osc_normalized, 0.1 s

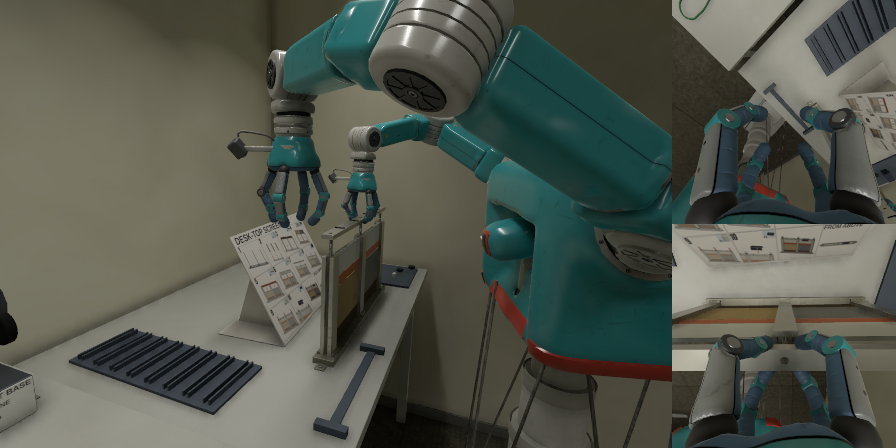R 432 -278 300, 1 1 -100, -83 -56 -1, 35, tips 0 -24 122, 25 0 122, 0 24 122, -25 0 122. L 499 152 373, 0 0 -100, 99 -11 0, 50, tips 0 32 123, 32 0 123, 0 -32 123, -32 0 123. Base. Camera 335 708 477, 16 -97 -19, -98 -17 3

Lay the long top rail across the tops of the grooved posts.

[0.000, 0.000, -0.013, 0.005, -0.005, 0.007, 0.68, 0.000, 0.000, 0.000, 0.000, 0.000, 0.000, 0.000, 0.000, 0.000, 0.000, 0.000, 0.000, 0.000, 0.000, 0.000, 0.000, 0.000, 0.000, 0.21, 0.000, 0.000, 0.000, 0.000, 0.000, 0.000, 0.000, 0.000, 0.000, 0.000, 0.000, 0.000, 0.000, 0.000, 0.000]
